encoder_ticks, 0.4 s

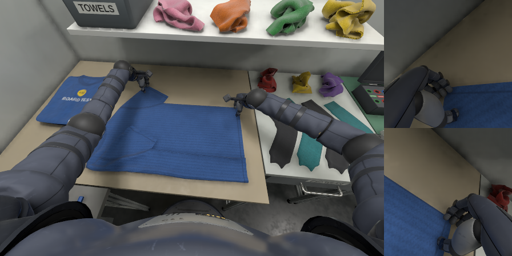R joints 56 41 -75 91 32 -61 62, 610 -198 16, 0 0 -100, 100 -4 0, 32, tips 14 23 124, 21 71 125, 4 70 125, -13 71 122, -28 73 109. L joints 54 19 -29 41 34 -52 0, 749 302 16, 1 0 -100, -100 5 -1, 32, tips 15 -23 124, 21 -70 125, 4 -70 126, -12 -71 122, -27 -73 110. Torso joints 702. Base. Head 3 57. Camera 118 4 600, 54 3 -84, 5 -100 0
2682,2514,1197,3087,2413,1352,2749,32,14,23,124,21,71,125,4,70,125,-13,71,122,-28,73,109,2664,2266,1719,2510,2434,1460,2045,32,15,-23,124,21,-70,125,4,-70,126,-12,-71,122,-27,-73,110,702,0,0,2048,2083,2700

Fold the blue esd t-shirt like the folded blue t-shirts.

2678,2517,1197,3092,2411,1351,2752,20,15,30,124,21,64,125,4,62,125,-13,62,122,-28,64,109,2655,2271,1720,2523,2433,1456,2051,18,15,-31,124,21,-61,126,4,-60,126,-12,-60,122,-27,-65,110,702,0,0,2048,2083,2700
